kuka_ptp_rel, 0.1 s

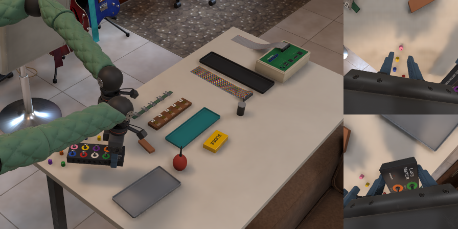R joints 106 20 -114 78 -68 78 54, 895 -27 954, -8 0 -100, -4 -100 0, 74. L joints 100 35 -105 90 98 -81 54, 865 147 943, 0 0 -100, 0 -100 0, 34. Torso joints 610. Camera 1021 -1300 2228, 3 76 -65, 100 0 6

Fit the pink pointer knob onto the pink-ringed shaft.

R: PTP_REL {A1 0.66, A2 0.72, A3 -0.49, A4 0.43, A5 0.70, A6 -0.51, A7 5.55}
R: GRIP(63.8)
L: PTP_REL {A1 -0.48, A2 0.00, A3 -0.23, A4 -0.02, A5 -0.39, A6 0.51, A7 0.03}
SET_torso({t1 -2.5})
